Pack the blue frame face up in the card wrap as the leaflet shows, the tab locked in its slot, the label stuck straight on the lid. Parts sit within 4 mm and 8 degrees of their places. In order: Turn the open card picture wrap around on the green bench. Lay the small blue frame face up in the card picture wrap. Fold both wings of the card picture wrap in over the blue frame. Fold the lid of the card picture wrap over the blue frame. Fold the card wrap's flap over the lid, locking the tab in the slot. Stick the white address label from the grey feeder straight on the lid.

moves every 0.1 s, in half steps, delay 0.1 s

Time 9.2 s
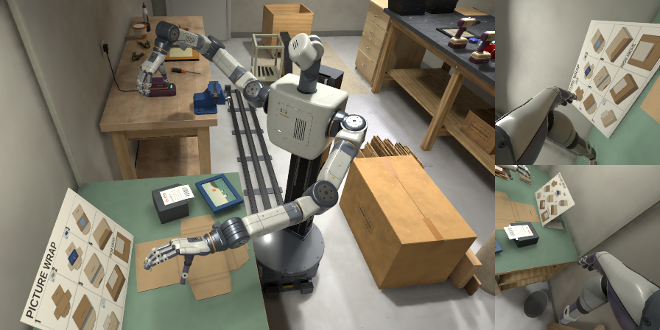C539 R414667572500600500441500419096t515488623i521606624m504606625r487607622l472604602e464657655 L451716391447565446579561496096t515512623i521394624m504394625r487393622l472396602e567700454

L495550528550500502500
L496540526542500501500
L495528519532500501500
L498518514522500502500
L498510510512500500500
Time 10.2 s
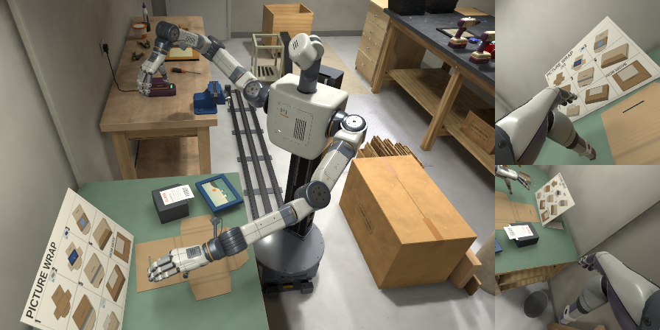C539 R414667572500600500441500419096t515488623i521606624m504606625r487607622l472604602e464657655 L450730399446582483578557526096t515512623i521394624m504394625r487393622l472396602e563703458

hold
R498506498
R495518495500502498500
R490532488501504494500e481520491
R486544484503506492500e472530485
R484556475504508490500e465540480 Le503492496
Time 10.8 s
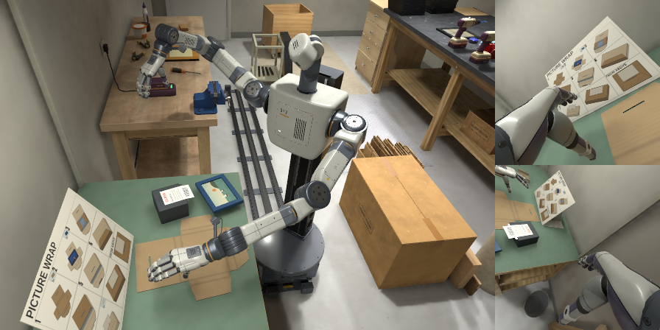C539 R413670571502600500440501420096t515488623i521606624m504606625r487607622l472604602e463658654 L450730399446582483578557526096t515512623i521394624m504394625r487393622l472396602e563703458

R485568467506508491500e461544475
R489578458506508491500e455554466
R492584448508508491500e452560460
R497588433508508491500e448564449
R503590421507508493500e447564439
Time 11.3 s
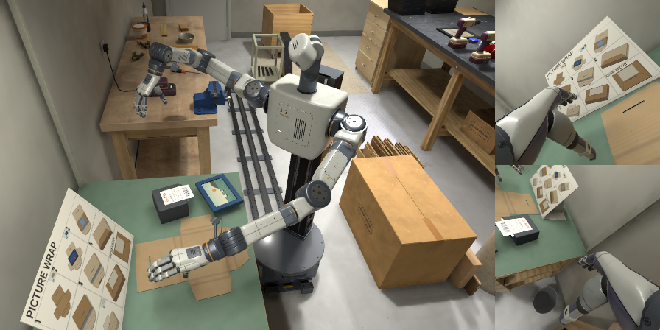C539 R410688562511599505435510425096t515488623i521606624m504606625r487607622l472604602e452671647 L450730399446582483578557526096t515512623i521394624m504394625r487393622l472396602e563702457

R513590409509508497500e447568427
R523586396508506501500e449566415
R533578388505504505500e456558408
R544568380505504509500e461558394
R557558372502502511500e466550385
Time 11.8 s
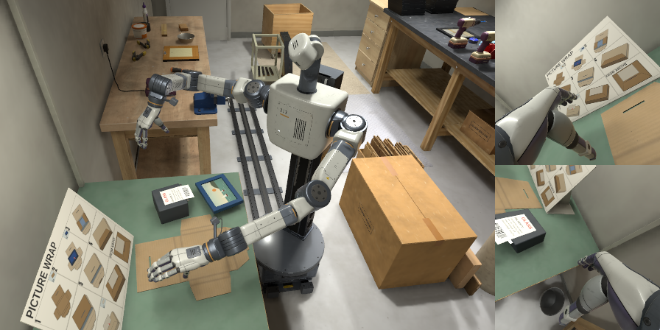C539 R414710538513599510431516430096t515488623i521606624m504606625r487607622l472604602e439687627 L450730399446582483578557526096t515512623i521394624m504394625r487393622l472396602e563702457

R568546367498500514500e475542382
R578532369495498519500e483536378
R587520374491498521500e491528379
R595508378486498522500e500520378
R602498383482496521500e507514380
